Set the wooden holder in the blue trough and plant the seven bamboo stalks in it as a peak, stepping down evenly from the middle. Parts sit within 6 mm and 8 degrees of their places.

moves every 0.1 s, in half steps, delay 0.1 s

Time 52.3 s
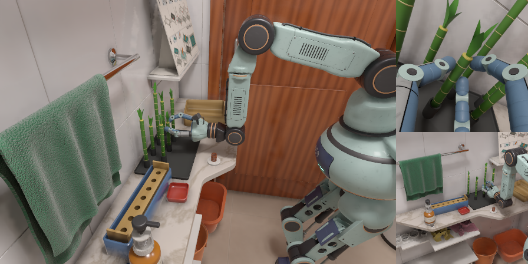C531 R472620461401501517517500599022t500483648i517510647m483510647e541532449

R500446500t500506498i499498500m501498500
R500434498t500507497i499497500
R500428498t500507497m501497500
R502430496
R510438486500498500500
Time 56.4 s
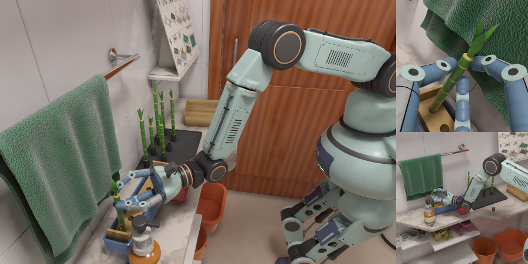C531 R455611356415502448448502585021t500485647i517511647m484511648e543532404

R498532500
R500524500
R500516500
R500510500
hold
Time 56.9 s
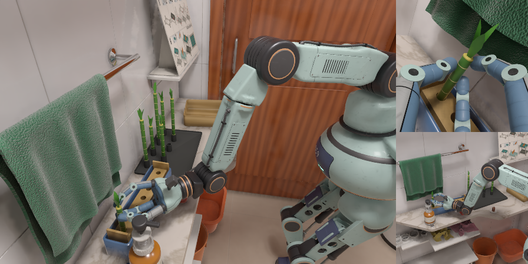C531 R455620356415501448448502585021t500485647i517511647m484511648e542540404

hold
Rt500502499i500499499m499499499
Rt500501500i500499500m499500500
Rt500499500i501500500m499500500
Rt500497500i503501500m497501500
Rt500495499i504502500m495502500
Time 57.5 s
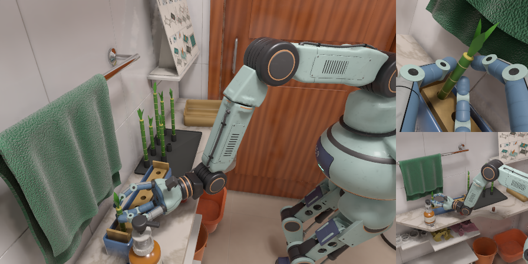C531 R455620356415502448448502585022t500483648i517511648m484511647e542540404

Rm496502500
Rt500497500i500500499m499500500
Rt500499500m501499500
Ri498498499m502498499
hold
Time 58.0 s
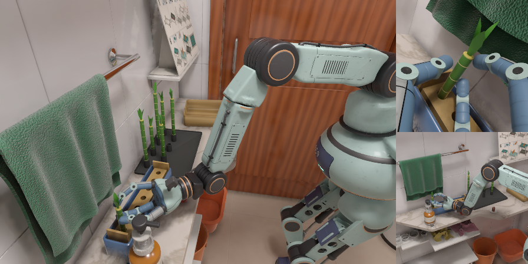C531 R455620356415502448448502585030t500478647i520512647m480513647e542540404

hold
hold
R502500502
R510500506
R518498514
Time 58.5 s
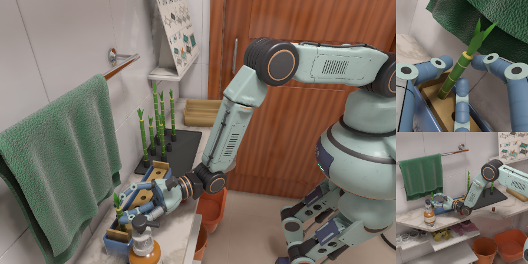C531 R455620356415502448448502585027t500478647i519511646m481511647e542540404

R530496524500502500500m500499500
R540490534500506500500
R538474550500516500500
R528456566500526500500
R524454580500530502500
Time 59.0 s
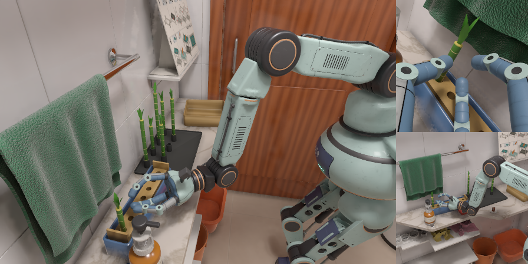C531 R463617365412502453453502588027t500478647i519511646m481511647e543533406

R524460590500532502500
R526476596500532500500
R526490600500530500500
R526502602502526502500
R526510602502526502500
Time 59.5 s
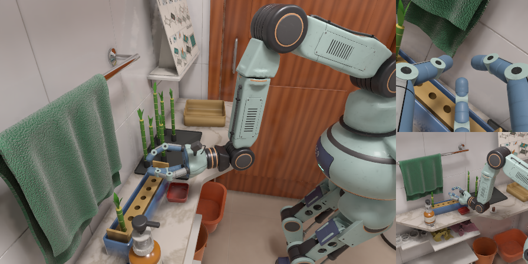C531 R469609389402502479479502598027t500478647i519511646m481510647e545522411

R526516600500524502500
R526520600500522502500
R526520600500522500500
R526520598500522500500
R526520596502522502500
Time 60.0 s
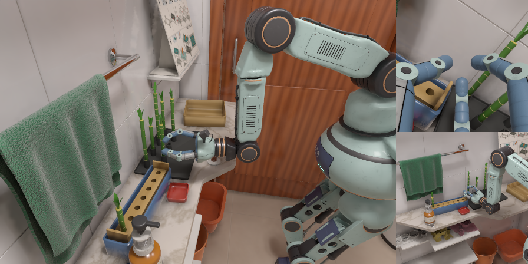C531 R476613417400501499499501600027t500478647i519511646m481510647e542525421

R524518588502520502500
R520514570500516500500
R514510552500514500500
R508504532
R504502516500504500500
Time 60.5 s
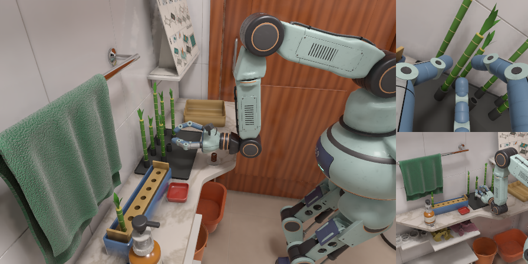C531 R482617438401500516516500599027t500478647i519511646m481510647e540529430

R502502508
R500502502500502500500
hold
hold
R486500502t500496499i504502500m496503500
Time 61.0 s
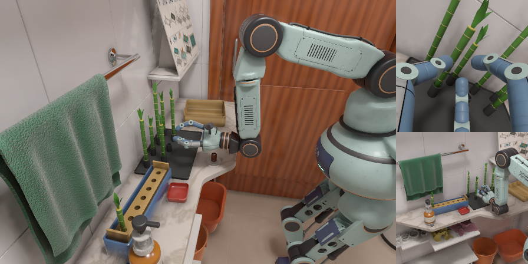C531 R482617441402500518518500598027t500478647i519511646m481510647e540530431

R472500504
R464500506500498498500m497502500
R460500506
R460498506
R466500504
